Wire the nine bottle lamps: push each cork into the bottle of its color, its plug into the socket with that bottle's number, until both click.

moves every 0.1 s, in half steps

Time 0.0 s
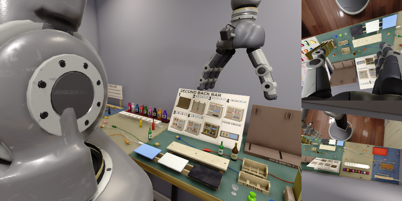C514 R561515363500600500439500580152t500408676i530590678m500590678r470590678e485411311

hold
Ri500503499r500503499
Ri500513494r500513494
Ri500520490r500520490
Ri500528482r500528482
Ri500522485r500522485
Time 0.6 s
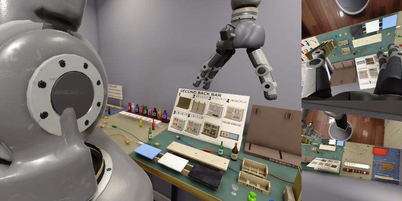C514 R561515363500600500439500580152t500407676i530613666m500590678r470613666e485411311

Ri500515489r500515489
Ri500508494r500508494
hold
hold
B500500502
B500500507
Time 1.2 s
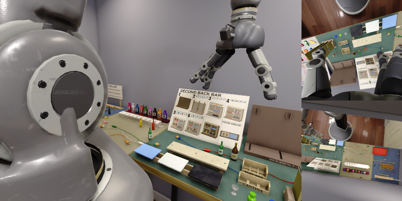C514 R561515364500600500439500579152t500407676i530623658m500590678r470623658e485411311

B501500514
B501500521
B501500528
R498500501 B502500534
B502500540
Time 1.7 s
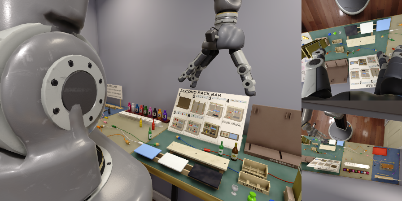C514 R552515374500600500431500573152t500407676i530623658m500590678r470623658e483411313

B502500546
B502500551
B503500556
R498500501 B503500561
B503500566
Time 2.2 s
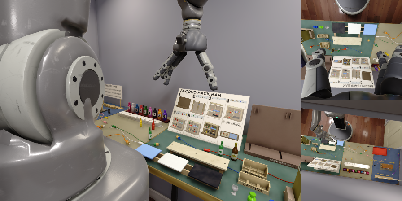C514 R531515394500600500417500556152t500407676i530623658m500590678r470623658e476411319

B503500570
B504500574
B504500577
B504500578
B504500580
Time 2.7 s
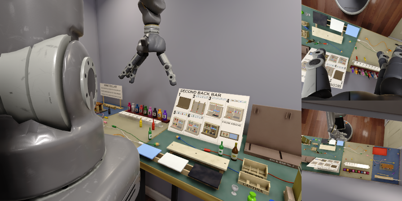C514 R496515411500600500405500530152t500407676i530623658m500590678r470623658e466411324

B504500582
B504500583
B504500583
B504500583
B504500582
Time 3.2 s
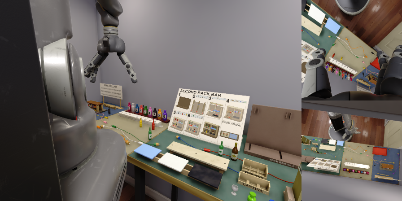C514 R454515418500600500400500498152t500407676i530623658m500590678r470623658e453411326

B504500580
B503500578
B503500575
B504500572
B504500568
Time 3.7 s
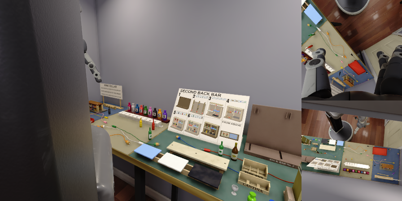C514 R416515413500600500405500470152t500407676i530623658m500590678r470623658e442411324

B503500564
B503500560
B503500554
R501500502 B502500549
B502500543
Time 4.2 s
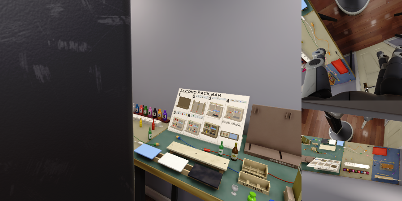C514 R390515402500600500413500450152t500407676i530623658m500590678r470623658e433411320

B502500537
B502500531
R501500502 B501500524
B501500517
R503500501 B501500511
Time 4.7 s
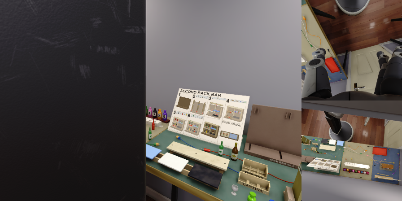C514 R379515395500600500419500442152t500407676i530623658m500590678r470623658e429411318

hold
B506500498
B517500492
B529500487
B539500484
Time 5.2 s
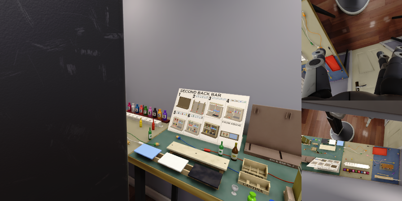C514 R376515405500600500417500444152t500407676i530623658m500590678r470623658e426411324

B548499480
B555499477
R502500504 B560499476
B563499474
B564499472
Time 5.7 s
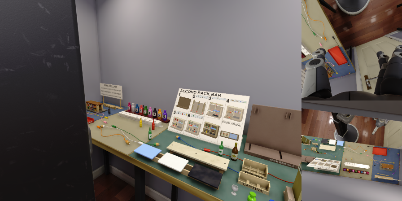C514 R370515439500600500412500452152t500407676i530623658m500590678r470623658e412411353

B561499473
B557499475
B551499478
B542499482
R499498498 B532499486
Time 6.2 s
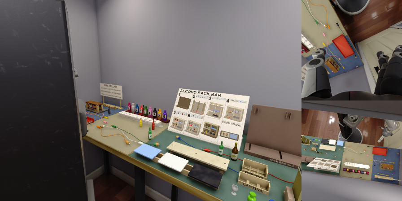C514 R367516470500600500409500460152t500407676i530623658m500590678r470623658e402411382

R500498496 B521500492
B510500497
B502500496
B499500489
B499500480
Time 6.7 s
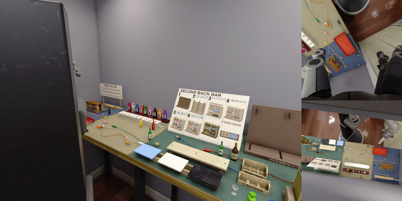C514 R369515474500600500407500462152t500407676i530623658m500590678r470623658e400411388

R502500504 B500500471
B500500463
R503500501 B500500456
B500500449
B500500442
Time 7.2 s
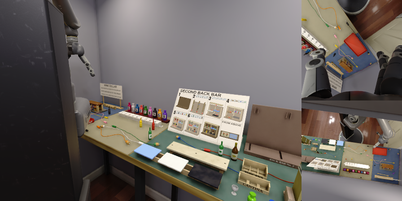C514 R390515482500600500402500478152t500407676i530623658m500590678r470623658e406411391

B500500436
R502500499 B500500432
B500500428
B500500424
B500500422
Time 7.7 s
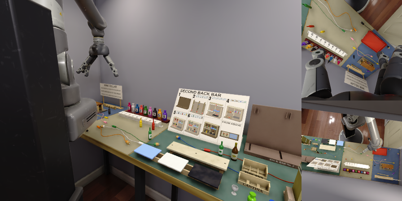C514 R427515486500600500400500506152t500407676i530623658m500590678r470623658e416411394

B500500420
B500500420
B500500420
B500500422
B500500425
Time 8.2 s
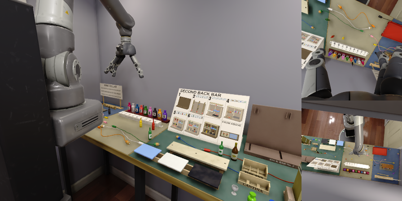C514 R467515478500600500407500536152t500407676i530623658m500590678r470623658e429411394

B500500429
B500500432
B500500437
B500500444
B500500451
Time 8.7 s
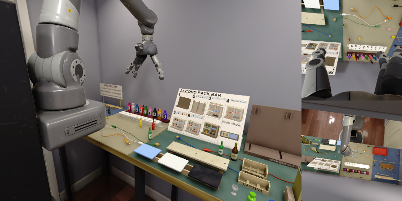C514 R496515464500600500418500557152t500407676i530623658m500590678r470623658e439411391

B500500457
B500500465
R498500501 B500500473
B500500482
B500500491
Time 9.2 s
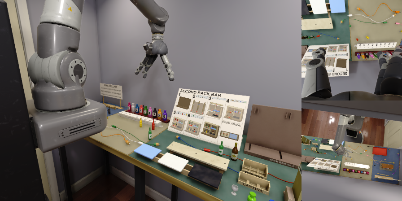C514 R508515456500600500425500566152t500407676i530623658m500590678r470623658e444411389

R498500501
hold
hold
hold
R492506502498502501500t500504500m500496500
R484512504497506504500t500512500m500488500
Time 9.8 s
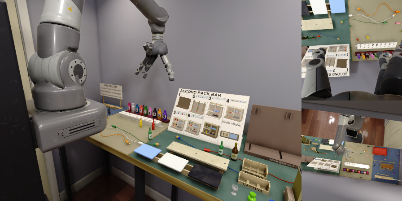C514 R507516456500600500425500566152t500408676i530623658m500589678r470623658e444411389

R482514505497506504500
R482512505497506504500t500510499m500490499
R474516506497508504500t500508499m500490499
R468524507496510506500t500507500m500489500
R464528509496512506500t500507500m500488500
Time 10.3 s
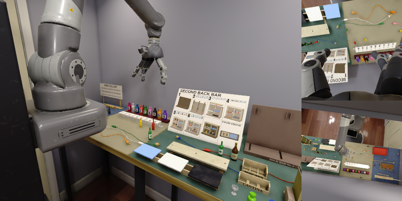C514 R500521457495600497430499572124t500423676i530623658m500571678r470623658e444412392

R463526512496512506500t500507500m500488500
R462526510496510509500t500507500m500488500
R462526510496512509500t500508500m500488500
R462528510497512508500t500508499m500488500
R462528510497512508500t500509499m500488497
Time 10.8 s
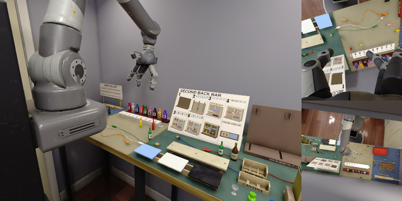C514 R490528460488599494439498579097t500433676i530623658m500553678r470623658e443414396

R462526508497512508500t500509500m500488492
R462526510497512508500t500509500m500488487
R462528510497512508500t500510500m500487485
R462528510497512508500t500510500m500489489
R462528510497512508500t500510498m500490495
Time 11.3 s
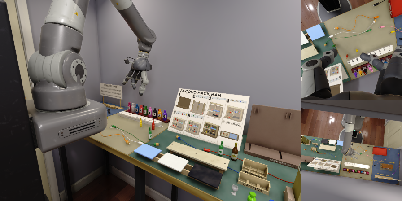C514 R479536463480598493450496586064t500446676i530623658m500533662r470623658e443415401

R462526510497512508500t500512490m500498498
R462526510497512508500t500512487m500496500
R462526510497512508500t500512484m500498500
R462528510498510510500t500511489
R462528510500510509500t500509494
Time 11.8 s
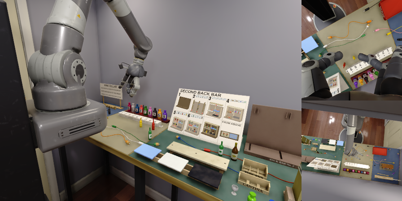C514 R468544466471595492460495591040t500464660i530623658m500527660r470623658e443418407

R462528508500512509500t500504500m500499500
R462526508500512509500t500498504i500499500m500493497r500499500e492508520
R462526510499512507500t500494503i500501499m500500499r500501499e492510520
R462528510497512508500t500504499m500499500
R462526510500512509500t500505498i500503497m500503502r500503497
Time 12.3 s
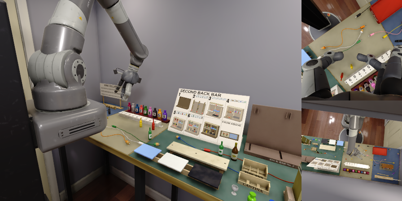C514 R457551469463593495471494596036t500466660i530621660m500525659r470621660e442421412

R464526509500512509500t500505498i500504496m500502501r500504496
R462526508500512509500i500504496r500504496
R462528510502512508500
R462528510502512508500
R462526510500512509500
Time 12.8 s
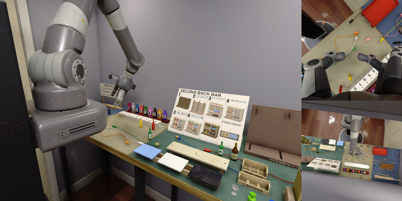C514 R446559472455590499483492598033t500470658i530621660m500527660r470621660e442423416

R462526510500512509500
R462528508503512510500
R463528507503512510500
R464526509502512508500
R464528509502512508500e496514522
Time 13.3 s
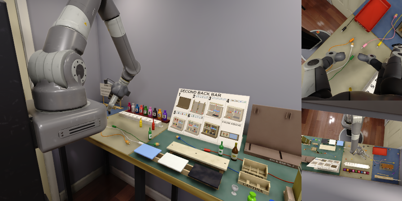C514 R436566474449586505494491599033t500470658i530621660m500527660r470621660e443427422

R464530509502510508500e496516524
R468534507501508506500
R474538506503508505500
R477540507503508505500
R479540506503508505500
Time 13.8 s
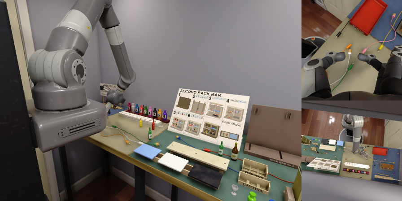C514 R427577477444582511504490599033t500470658i530621660m500527660r470621660e444433429

R486540503502506504500
R493542499
R496542500501502502500
R495540503501502502500
R496532502
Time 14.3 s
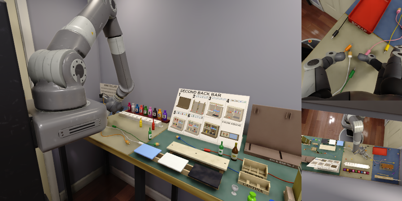C514 R424588478442580513507489599033t500470658i530621660m500527660r470621660e447441436

R500522500
R502518499
R500518500e496514511
hold
R499504498
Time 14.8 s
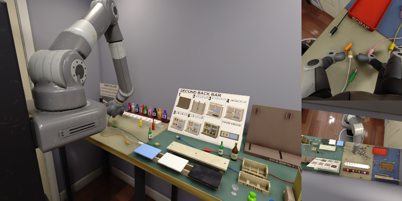C514 R424593478442580513508489599033t500470658i530621660m500527660r470621660e447445440

hold
hold
hold
hold
R500512500t500505500i500503497m500495500r500503497
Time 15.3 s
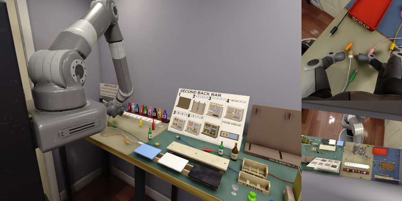C514 R424594478442580513508489599033t500470658i530621660m500527660r470621660e447445440

R501524502
R501526502499500498500m500495500
R500520500t500504500i500504496m500495500r500504496
R498510501m500495500
Rt500503500m500495500
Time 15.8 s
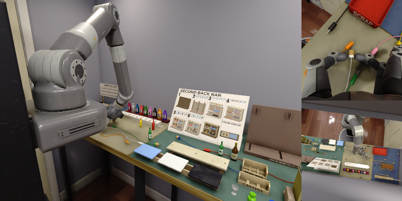C514 R424599478443581513507489599020t500476658i530620661m500520660r470620661e448449442

Rt500503500m500495500
R500502500t500504500m500495500
Rt500504500m500495500
Rt500504500m500495500
Rt500504500m500495500
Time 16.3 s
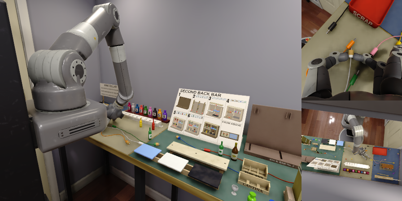C514 R424599478443581513507489599010t500480658i530620661m500513660r470620661e448449442

Rt500500499m500499499
Rt500507497i500502498m500489494r500502498
Rt500512493i500499501m500480487r500498501
Rt500516491i500495504m500475483r500495504
Ri500494505r500493506
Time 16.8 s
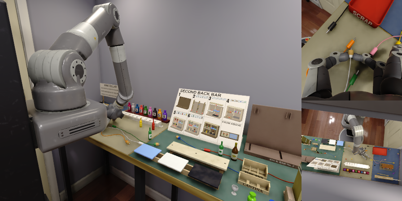C514 R424599478443581514507489599008t500481658i530617663m500512660r470618662e448449442

Ri500493505m500475483r500492506
Rt500517490i500494504r500492506
R499502498498498501500i500495503r500491506
R499496498m500474483r500492506
R497478499
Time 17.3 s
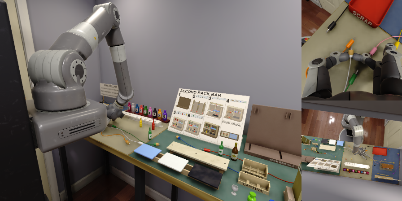C514 R424598478443581514507488599007t500481659i530604673m500512661r470615665e449448442

R494456501496498497500r500492505
R487438506498492492500t500515491i500505497m500477485
R477430512497484486500t500514492m500478486
R469428518498478479500t500515491m500476484r500494503
R462430522501474475500t500517490m500474482r500493504e417452455
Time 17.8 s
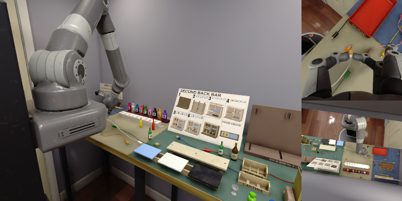C514 R420582480451587507495489599007t500481659i530606671m500512661r470606671e436435432

R460432522501472475500r500492504
R461434524503472474500r500494503
R463434525504474473500t500517489
R462434522506472472500r500496502
R460434522507472474500
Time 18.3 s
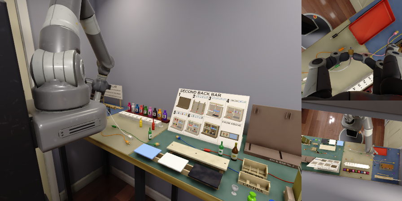C514 R410564487473596501467490594007t500481659i530607671m500512661r470597675e419425419

R462436523508474476500
R472444525510472475500
R487456527512472474500
R505470533512474476500
R524486539514474479500t500515491m500476484r500499500
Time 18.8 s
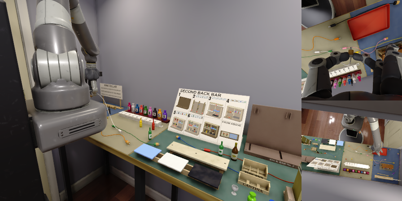C514 R405550494495600506442492581007t500481659i530607671m500512661r470595676e410422411

R544502543514472479500t500513492m500479487r500498500e485508505
R556512544516472478500t500512493m500480488
R556514545520474481500t500514492m500478486
R561514545521474483500t500515491m500476484r500501500
R563514545521472483500t500517489m500474481
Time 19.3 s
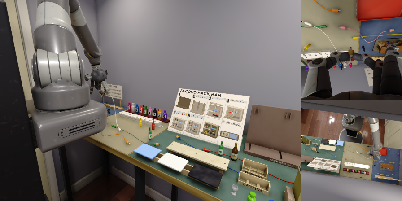C514 R420552507510597523422493562007t500481659i530607671m500512661r470593677e409424414

R561516545521472483500
R561516545523474484500
R561516545524474486500
R560516544525474487500
R563514545526474489500
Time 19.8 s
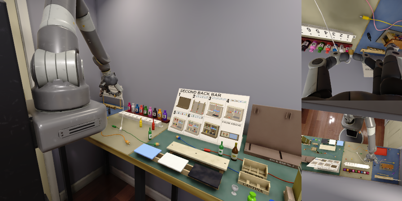C514 R436556521514588545408495538007t500481659i530607671m500512661r470594677e416426419

R564516546528478488500
R564516546532482488500
R561516545534486487500
R561516545536490486500e529534544
R560520548536492486500e528546551
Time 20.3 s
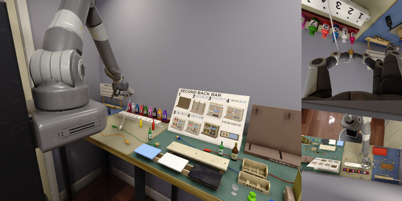C514 R453560535515569571402499522007t500481659i530607671m500512661r470594677e426433429

R556526548532492488500e523554555
R541532546523494493500e518556554
R527536540513498495500e514552546
R516532532e508542534
R509524522
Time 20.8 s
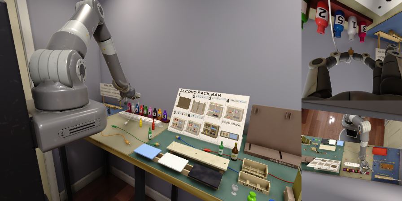C514 R463568547516555582402502517007t500481659i530607671m500512661r470594677e431446442

R503512510m500474483
Rt500514492i500499500m500479487r500498501
R500498500502500499500t500510494i500498501m500484491r500496501
R502500499t500509495i500499500m500485492r500498501
Ri500503498r500500499
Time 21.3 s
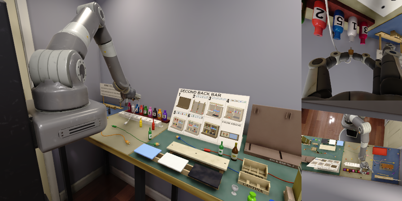C514 R463570548516554582402502518007t500481659i530602674m500512661r470591678e431448443

R502504499501500502500i500506496r500502499
R502514499502500504500
R502520499502500504500
R500516500
R500508500501500502500
